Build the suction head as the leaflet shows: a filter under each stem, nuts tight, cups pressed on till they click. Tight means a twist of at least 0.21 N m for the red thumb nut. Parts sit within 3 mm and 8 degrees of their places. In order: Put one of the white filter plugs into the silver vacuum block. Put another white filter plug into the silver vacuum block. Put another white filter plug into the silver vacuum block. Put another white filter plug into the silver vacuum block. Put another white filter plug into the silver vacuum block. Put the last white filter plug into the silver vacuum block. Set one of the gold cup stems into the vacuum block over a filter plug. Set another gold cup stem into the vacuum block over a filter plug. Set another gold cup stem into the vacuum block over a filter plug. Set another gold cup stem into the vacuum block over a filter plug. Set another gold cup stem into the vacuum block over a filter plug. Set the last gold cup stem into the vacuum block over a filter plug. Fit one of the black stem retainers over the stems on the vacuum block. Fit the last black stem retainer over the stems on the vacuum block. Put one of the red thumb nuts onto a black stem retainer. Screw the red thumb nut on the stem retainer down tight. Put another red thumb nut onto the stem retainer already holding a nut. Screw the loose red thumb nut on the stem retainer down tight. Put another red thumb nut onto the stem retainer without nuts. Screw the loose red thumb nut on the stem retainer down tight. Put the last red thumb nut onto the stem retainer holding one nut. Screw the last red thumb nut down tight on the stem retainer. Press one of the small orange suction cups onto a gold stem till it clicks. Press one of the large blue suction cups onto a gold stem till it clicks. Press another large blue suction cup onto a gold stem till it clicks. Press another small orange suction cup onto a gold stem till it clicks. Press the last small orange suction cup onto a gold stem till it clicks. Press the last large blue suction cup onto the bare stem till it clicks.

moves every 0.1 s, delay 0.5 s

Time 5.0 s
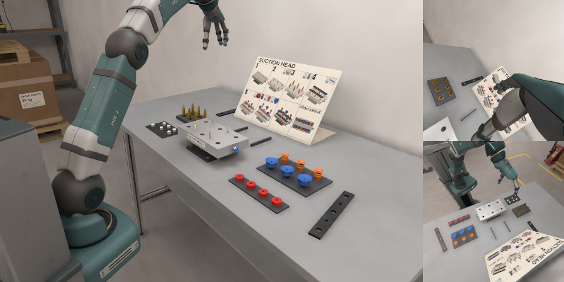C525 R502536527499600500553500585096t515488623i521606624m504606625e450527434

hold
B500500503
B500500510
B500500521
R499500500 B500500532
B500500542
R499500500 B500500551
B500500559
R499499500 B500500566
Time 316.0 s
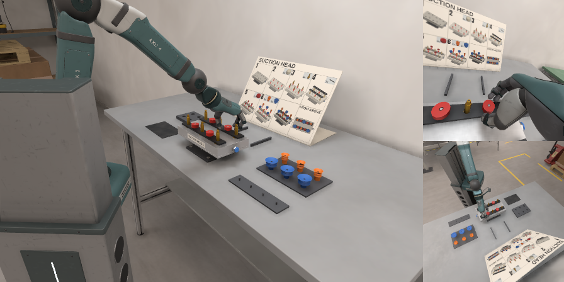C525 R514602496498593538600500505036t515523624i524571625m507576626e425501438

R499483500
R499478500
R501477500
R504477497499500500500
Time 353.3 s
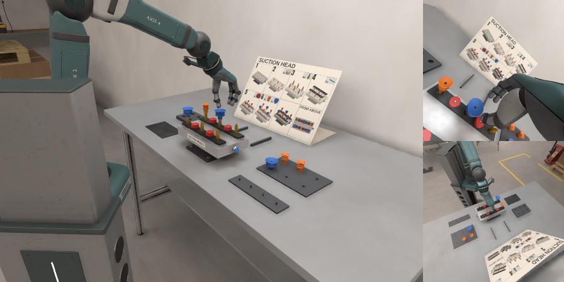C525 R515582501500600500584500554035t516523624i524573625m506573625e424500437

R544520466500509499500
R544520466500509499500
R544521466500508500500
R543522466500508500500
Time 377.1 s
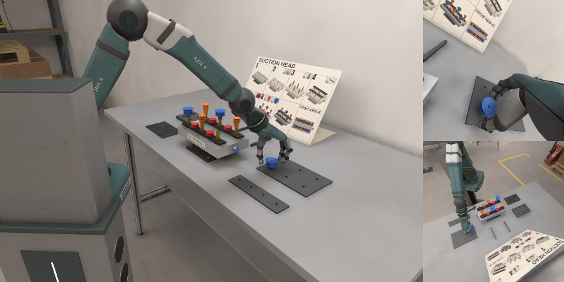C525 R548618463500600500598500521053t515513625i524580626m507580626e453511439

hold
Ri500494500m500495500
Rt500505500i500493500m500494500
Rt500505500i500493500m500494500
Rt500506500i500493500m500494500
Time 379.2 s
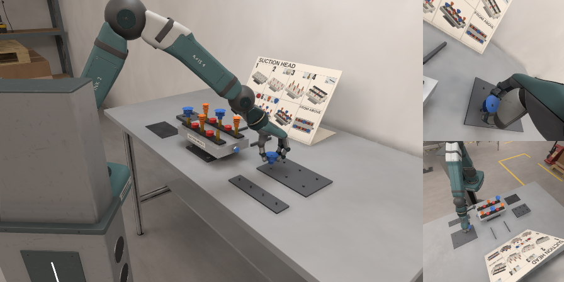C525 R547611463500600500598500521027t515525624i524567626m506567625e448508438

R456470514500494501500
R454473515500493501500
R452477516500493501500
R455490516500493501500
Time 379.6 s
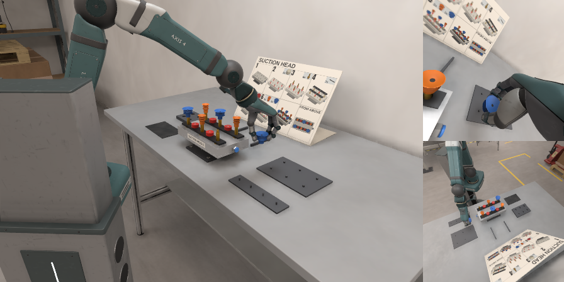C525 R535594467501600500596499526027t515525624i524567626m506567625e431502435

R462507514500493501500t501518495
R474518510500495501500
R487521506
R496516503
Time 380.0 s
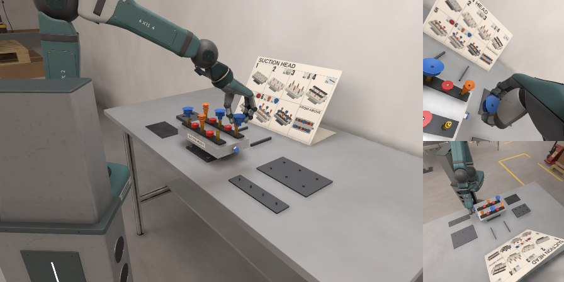C525 R516582472501600500594499535027t515525624i524567626m506567625e412499430

hold
R500502501
hold
hold
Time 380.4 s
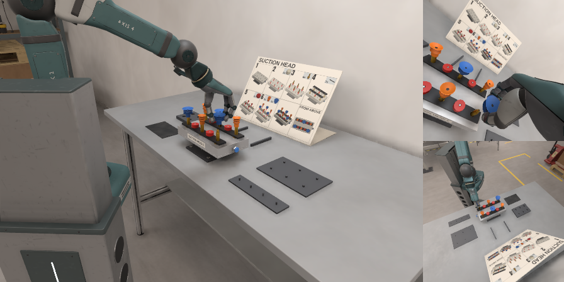C525 R505587476501600500591500541027t514525624i524567626m506567625e406499427

hold
R500501501
R501502501
R501503501
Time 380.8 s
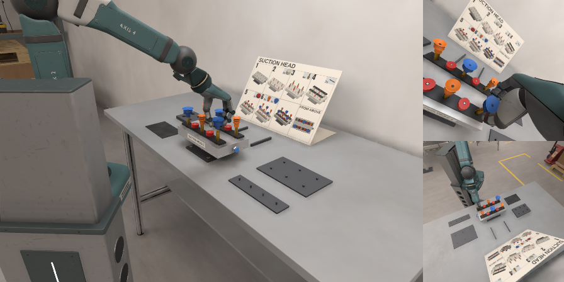C525 R505590476500600500591500541027t514525624i524567626m506567625e407499428

R500503500
R500504500
R500504500
hold
hold
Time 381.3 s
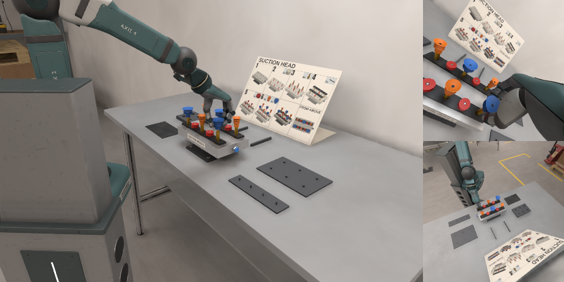C525 R505590477500600500591500542027t514525624i524567626m506567625e408499428

hold
R500502500
R500504500
R500505500
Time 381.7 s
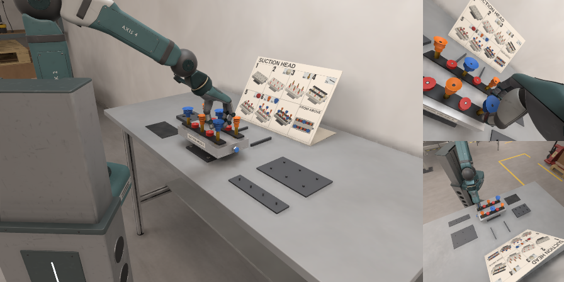C525 R505592477500600500591500542027t514525624i524566626m506567625e408499428

R500505500t500518496m500492497
R500504500
hold
R500501500
R500500500
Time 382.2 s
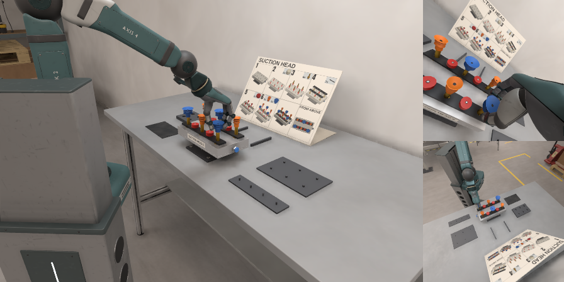C525 R505593477500600500591500542027t514525624i524566626m506566625e409499429

R500499500
hold
R500499500
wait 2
Rt500510498i499495499m500496499
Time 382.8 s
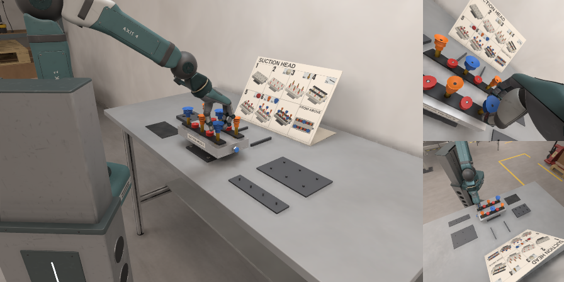C525 R505593477500600500591500541027t514524624i524566626m506566625e409499429

Rt500501500i500499500m500499500
Rt500498500i500502500m500502500
Rt500496500i500504500m500504500
Rt500491499i500512499m500511499
Rt501489499i500514499m500513500
Rt501493499i500509499m500509500
Rt501497500i500503500
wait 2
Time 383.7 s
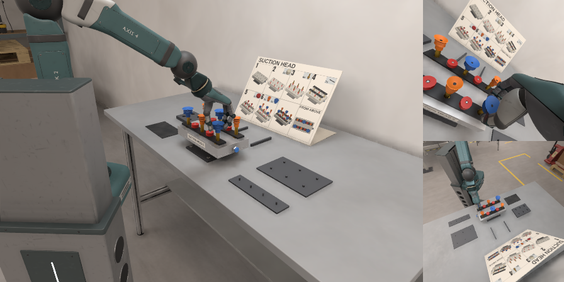C525 R505593477500600500591500542038t514519625i524572626m506572625e409499429

Rt500501500
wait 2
R500491500
R500482500
R500478499
R500476499
R502471497500501500500
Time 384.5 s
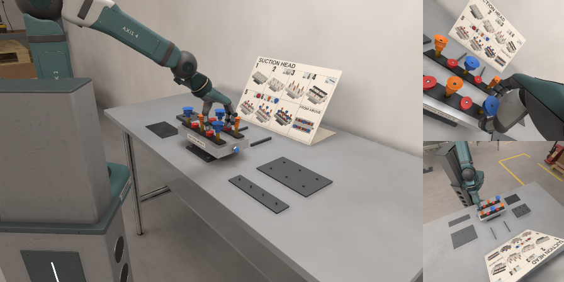C525 R505593477500600500591500542053t515513624i524581625m506581625e409499429

R504466493500502500500
R509469482500505500500
R514476473500508500500
R515486471500509500500
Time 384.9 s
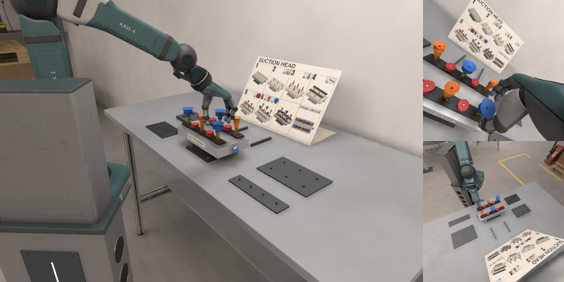C525 R505586476500600500591500541053t515513624i524581625m506581625e405500427

R513495474500507500500
R508499483499504500500
R504500493
R501500498500501500500
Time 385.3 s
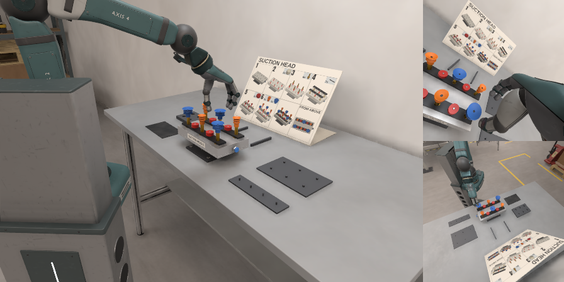C525 R507573472500600500593500537053t515513624i524581625m506581625e401500426

hold
R500500499500500500500
hold
hold
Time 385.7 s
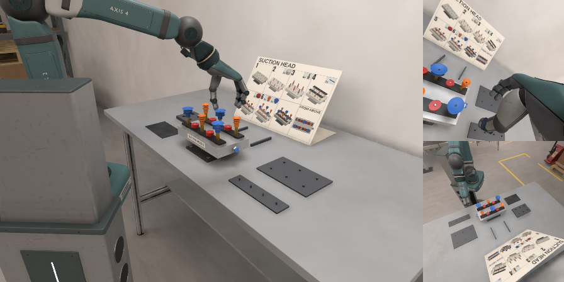C525 R511570463500600500596500529053t515513624i524581625m506581625e402500427

hold
hold
hold
hold
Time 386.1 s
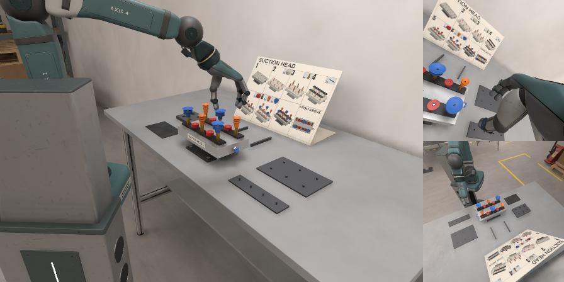C525 R512570463500600500596500528053t515513624i524581625m506581625e402500427

hold
hold
hold
hold
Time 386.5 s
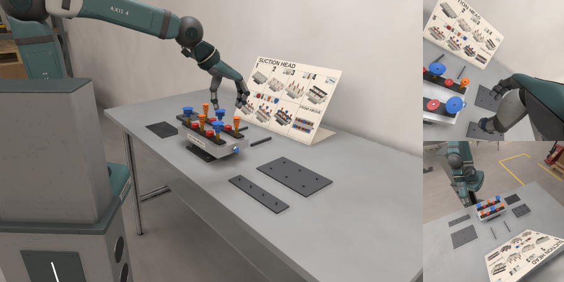C525 R512571463500600500596500528053t515513624i524581625m506581625e402500427

hold
hold
hold
hold
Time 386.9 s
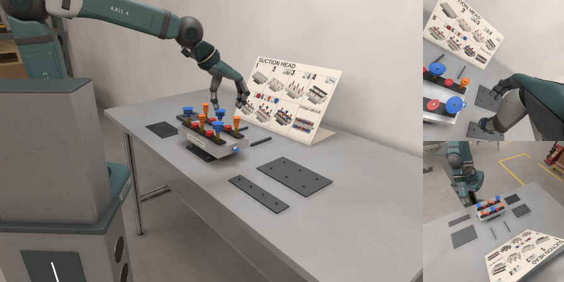C525 R512571463500600500596500528053t515513624i524581625m506581625e402500427

done
